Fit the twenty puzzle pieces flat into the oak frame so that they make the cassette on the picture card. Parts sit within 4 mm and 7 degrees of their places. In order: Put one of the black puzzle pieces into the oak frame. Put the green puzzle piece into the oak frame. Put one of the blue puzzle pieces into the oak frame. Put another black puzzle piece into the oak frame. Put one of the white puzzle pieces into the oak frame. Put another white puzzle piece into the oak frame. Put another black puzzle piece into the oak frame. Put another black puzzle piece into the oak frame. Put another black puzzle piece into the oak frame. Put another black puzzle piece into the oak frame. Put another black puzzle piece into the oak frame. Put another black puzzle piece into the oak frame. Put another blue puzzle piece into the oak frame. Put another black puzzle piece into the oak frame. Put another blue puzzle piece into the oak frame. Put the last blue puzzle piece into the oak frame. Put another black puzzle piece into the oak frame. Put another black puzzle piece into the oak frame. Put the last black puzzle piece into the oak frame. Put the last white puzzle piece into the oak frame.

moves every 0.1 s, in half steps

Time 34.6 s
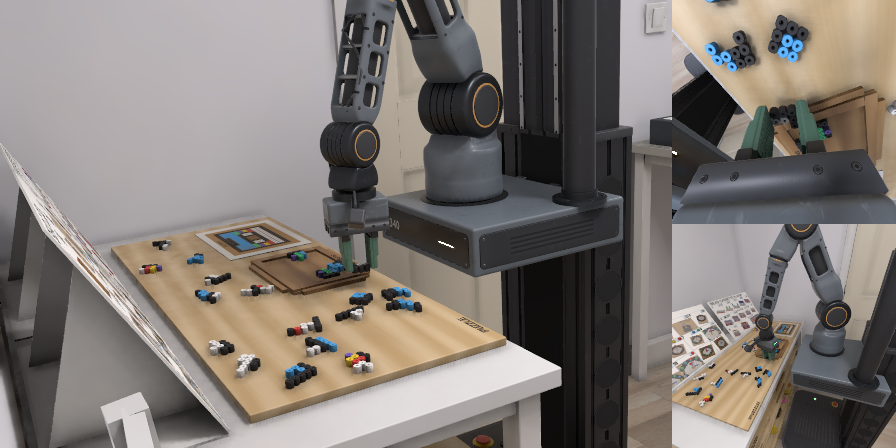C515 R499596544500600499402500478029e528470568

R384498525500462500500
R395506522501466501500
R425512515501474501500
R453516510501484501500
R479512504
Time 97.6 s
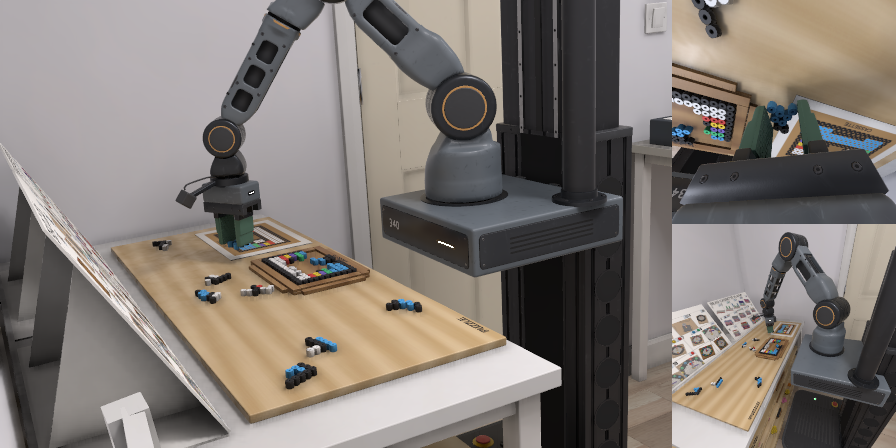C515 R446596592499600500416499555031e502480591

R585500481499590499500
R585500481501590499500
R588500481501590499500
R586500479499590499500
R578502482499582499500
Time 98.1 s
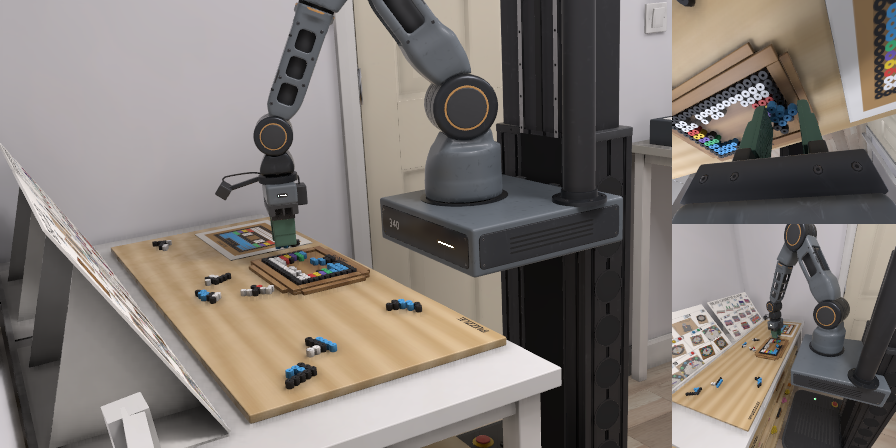C515 R471596586499600500490500600031e513472589

R568506486499572499500
R551512489500554500500
R533514493500534500500
R513512496500516500500
hold
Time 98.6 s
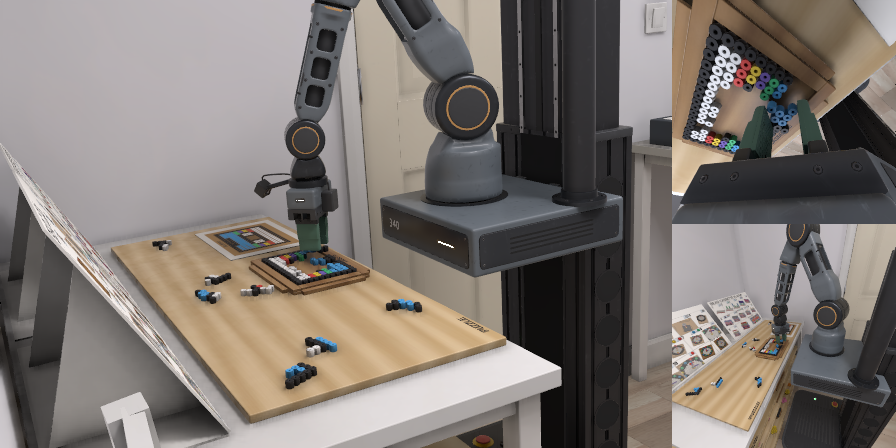C515 R482598584499600500531500595031e516471587

R500500500
hold
hold
hold
R500502500
R500504500499500499500
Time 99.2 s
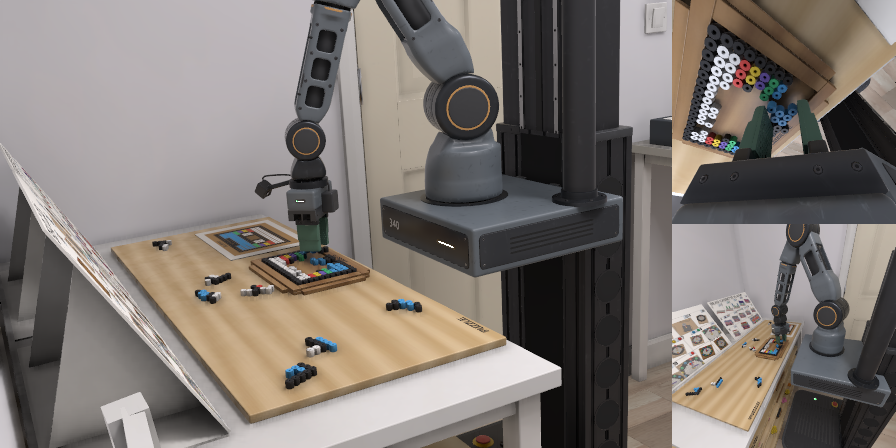C515 R482599584499600500532501595031e516471587

R499508501
R499510501
R500510500
R500508500
hold
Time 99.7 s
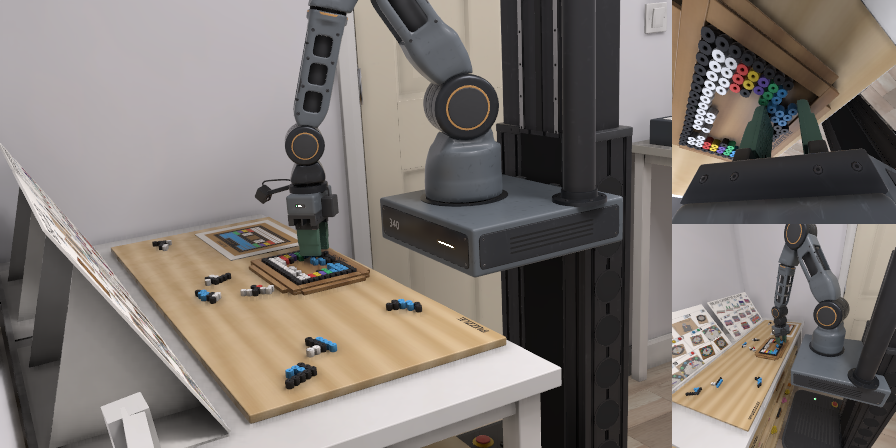C515 R482601584500600499532501595031e514472587

R500500500
hold
R500500500500500500510
R500500500500500500505
hold
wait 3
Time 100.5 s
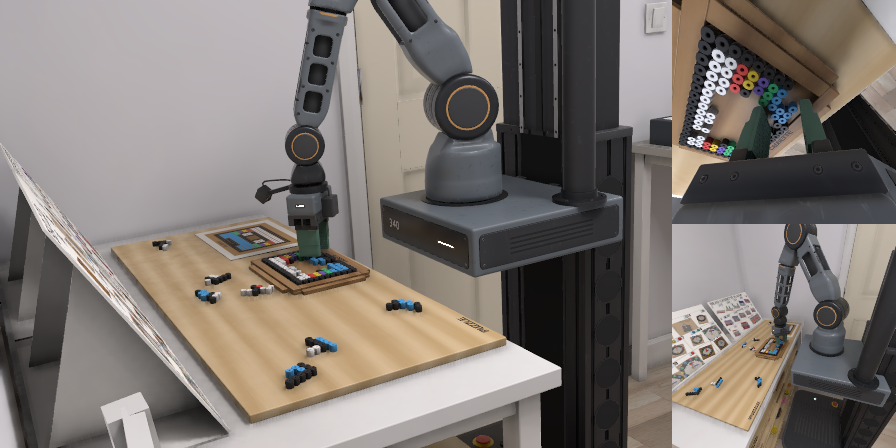C515 R482601584500600499532501595036e514472587

hold
R500494500
R500486500500500500505
R500480486500496500500
R499478465500490500500
R498482426501480499500
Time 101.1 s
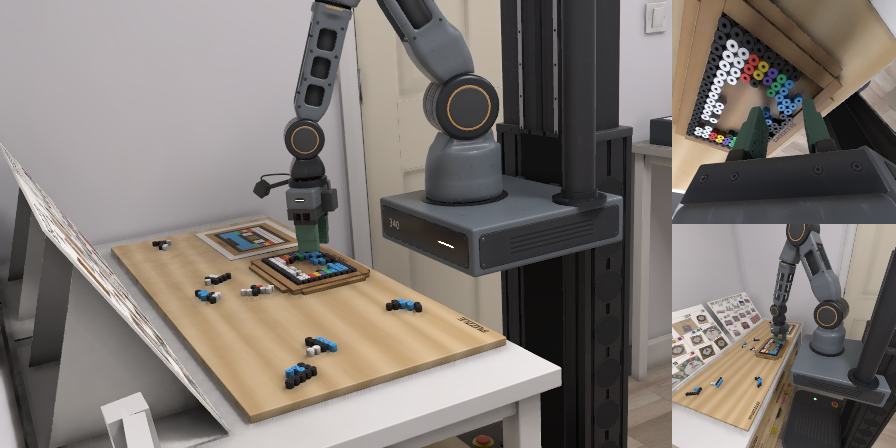C515 R482597581500600499529501596041e517470586

R498490390500468500500
R498496367500462500500
R498498364500462500500
R498500364499462499500
R496500363497462500500
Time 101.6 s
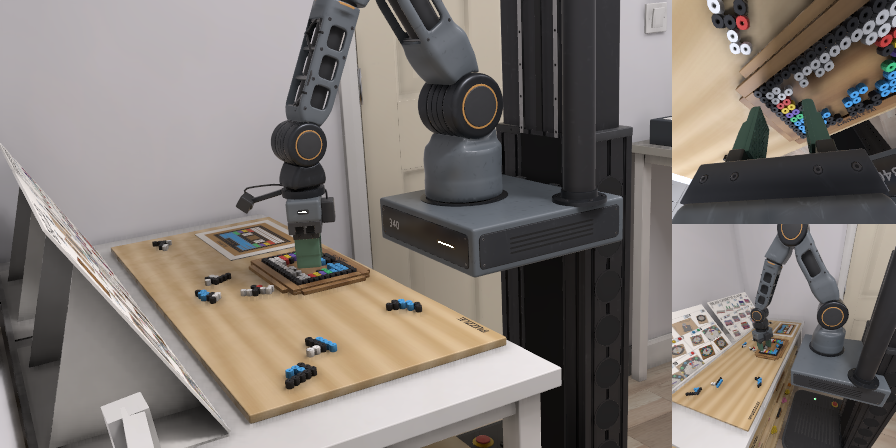C515 R482596549500600500498500600041e518473571

R498502361497460500500
R498502361499460499500
R498502361499462499500
R495500361497462500500
R496500363499462501500
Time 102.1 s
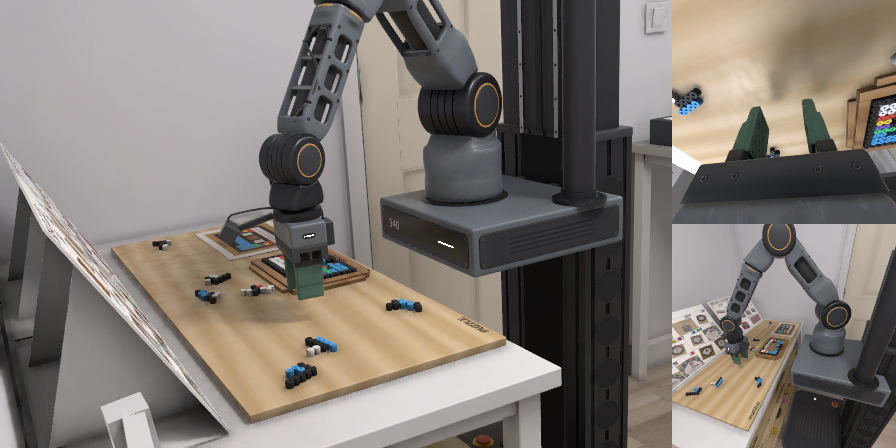C515 R481596513500600500464500593041e518481553

R496500363500462500500
R496502363499462499500
R496502363497462500500
R496504371497464500500
R498508384499466501500
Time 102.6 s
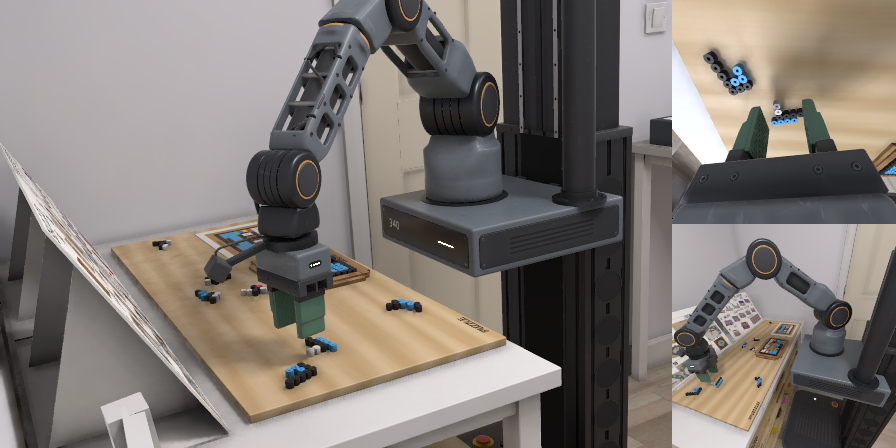C515 R481596478500600500435500576041e517496536

R498518415500476500500
R499526445500484500500
R497520472497492500500
hold
hold
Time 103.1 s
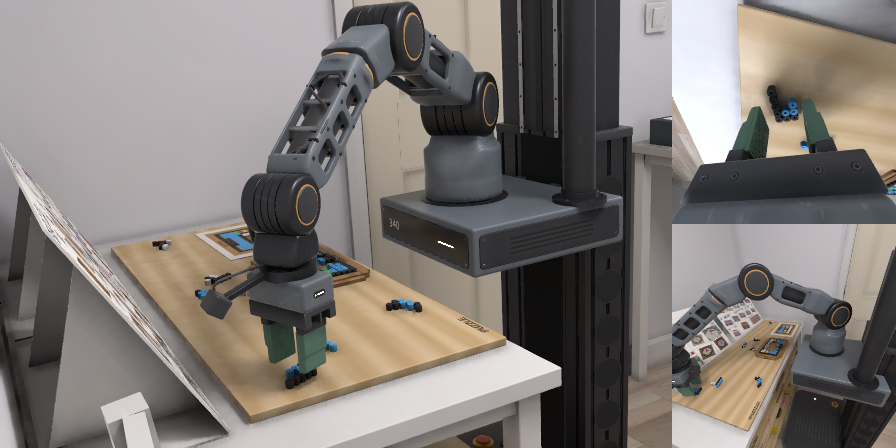C515 R481599464500600499426500567041e517508529

hold
hold
R500514500
R499524501500500500482
R499522501
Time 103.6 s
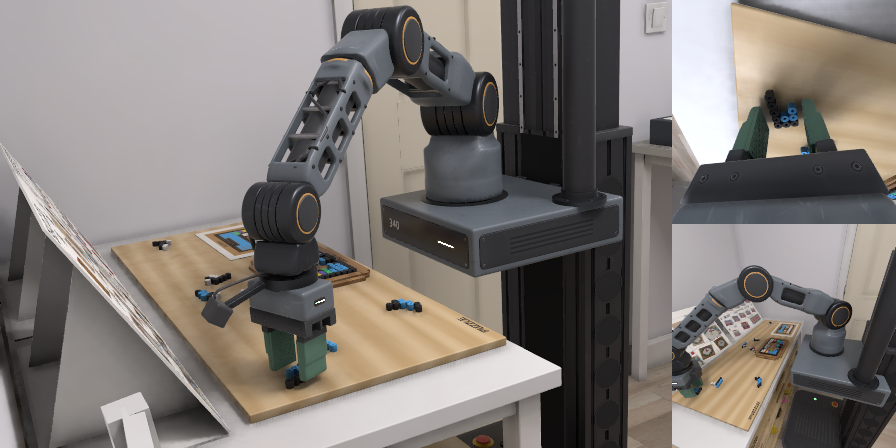C515 R481603465500600499426501567041e516509528

hold
hold
hold
hold
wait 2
R500496500500500500494
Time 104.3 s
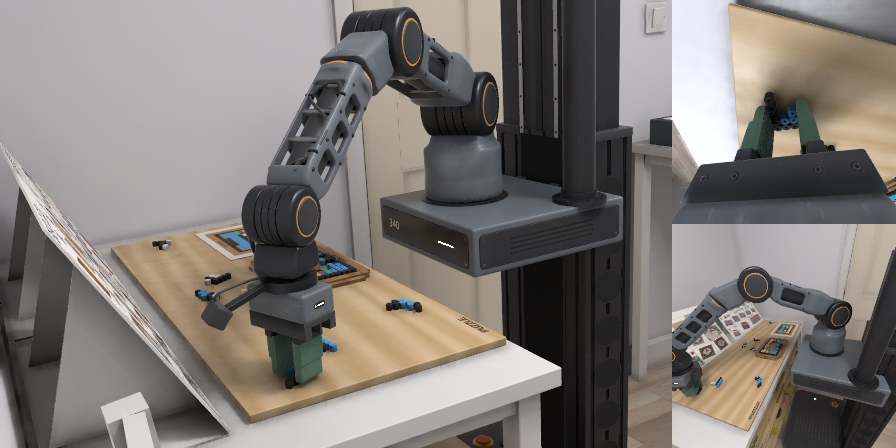C515 R481603465500600499426501567029e516510528

R500484500
R500470503
R500468517500496500500
R501474538500490500500
R501482575501480499500
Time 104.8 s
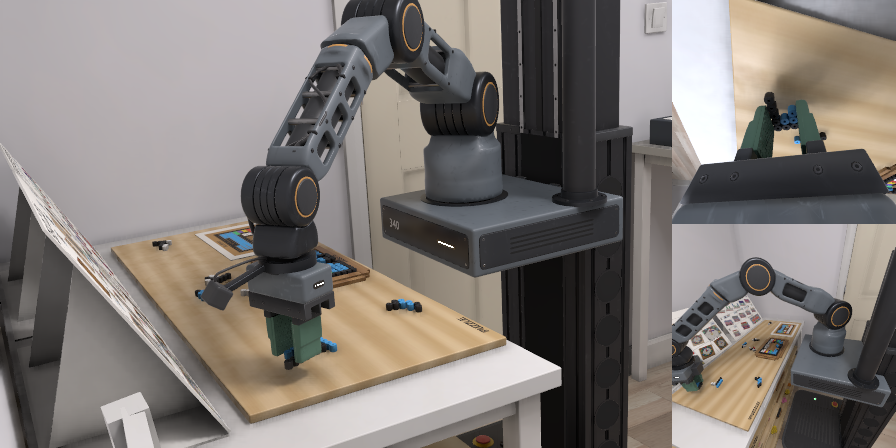C515 R481598467500600499424501565029e517503531

R501488606501470499500
R501494626500466500500
R502498627500464500500
R502500627503464500500
R501500626503464500500
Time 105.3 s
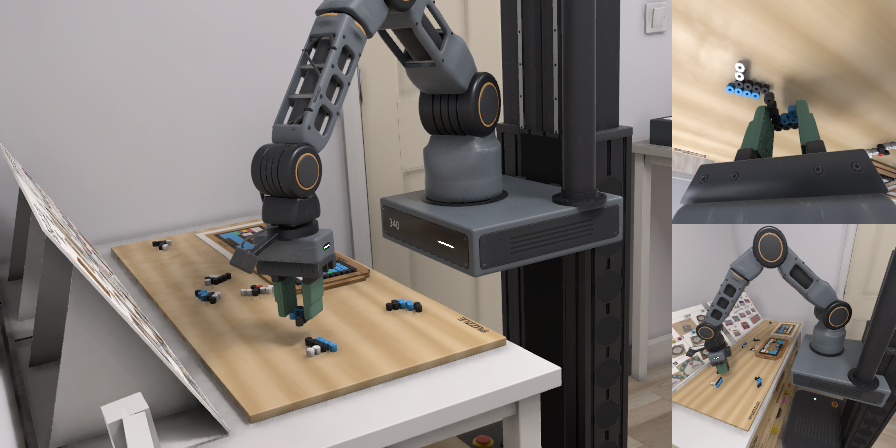C515 R481596499500600499408500540029e517486546

R501500626503464500500
R502498627500466500500
R502500627500466500500
R499500627501464499500
R499500627503464500500
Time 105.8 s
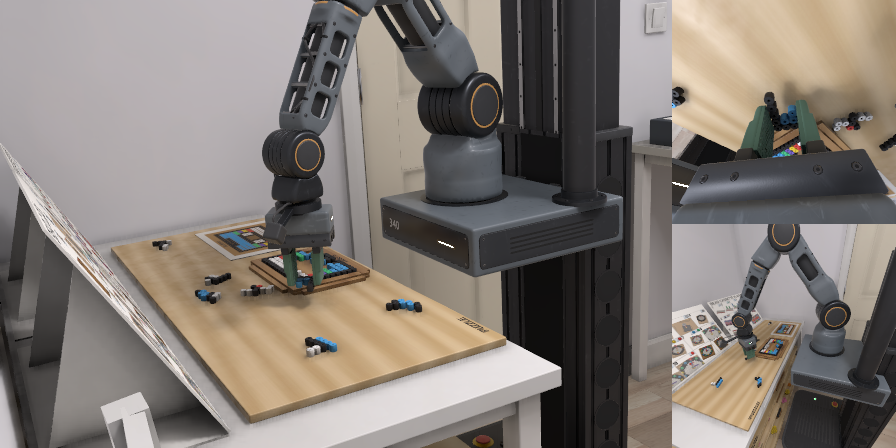C515 R481596528500600499401500512029e518476563

R501500626501464501500
R501500626501464501500
R501500626503464500500
R499500627503466500500
R501500626500466500500
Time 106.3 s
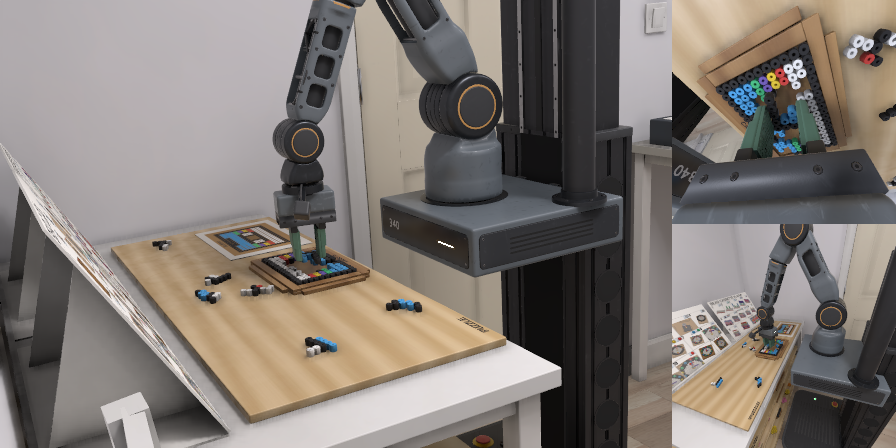C515 R481596564500600499403499477029e518471578

R499502616500468500500
R500506602503472500500
R498512575503478500500
R500516548503486500500
R498512521
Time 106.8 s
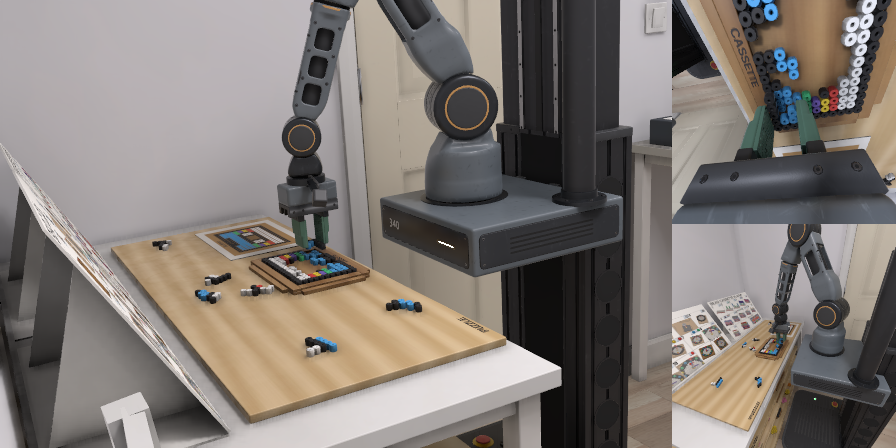C515 R481598587500600500410499457029e516471589

R499506507500498500500
hold
hold
hold
hold
R500502500
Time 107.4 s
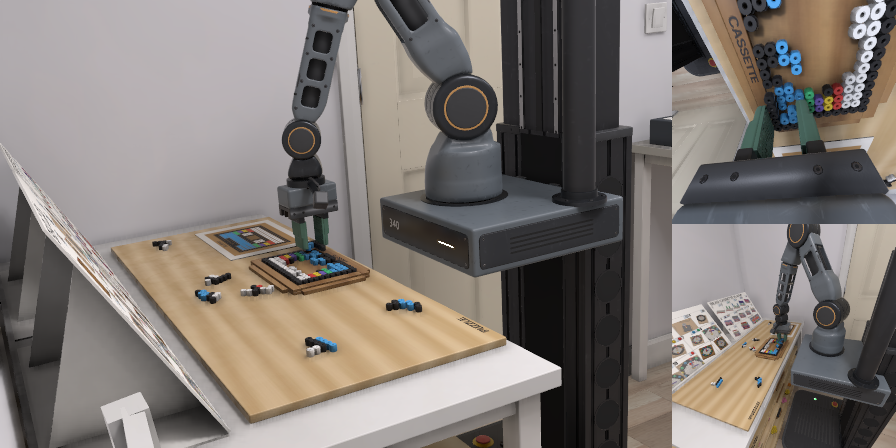C515 R481599588500600500410499456029e515471590

R499504501
R499508501
R500510500
R500510500
hold
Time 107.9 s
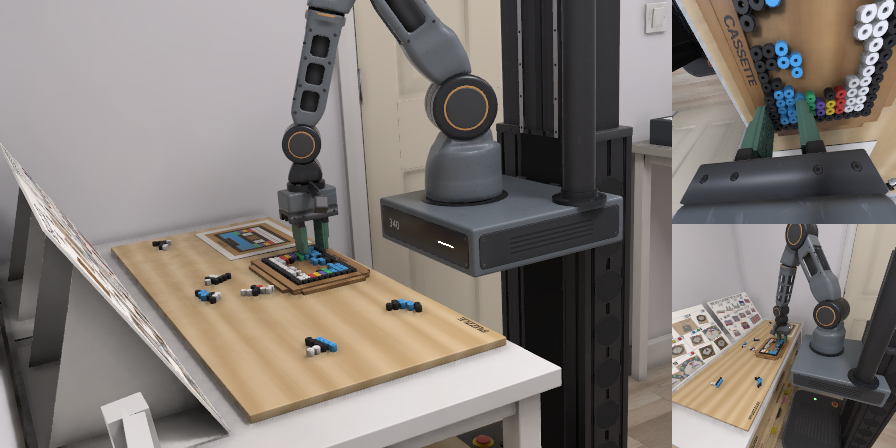C515 R481601588500600500410500456029e513473590

hold
R500498500500500500510
R500500500500500500505
hold
hold
hold
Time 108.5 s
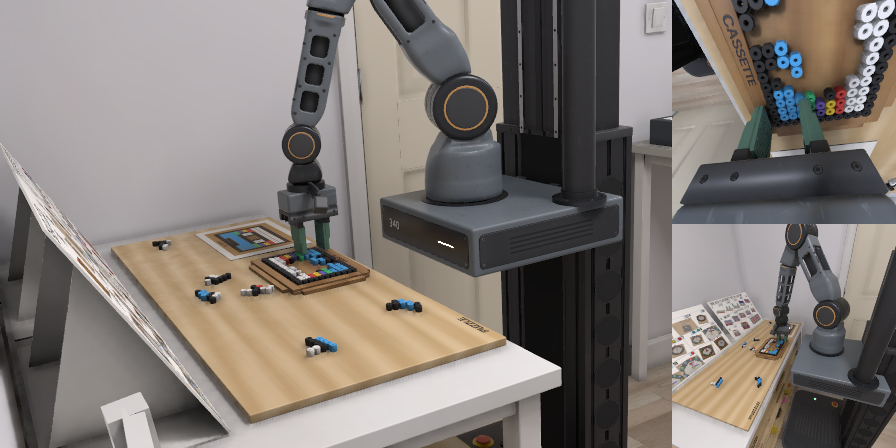C515 R481601588500600500410499456034e513473590

R500494500
R500486500500500500507
R493480490500498500500
R482480476500496500500
R458482452500490500500
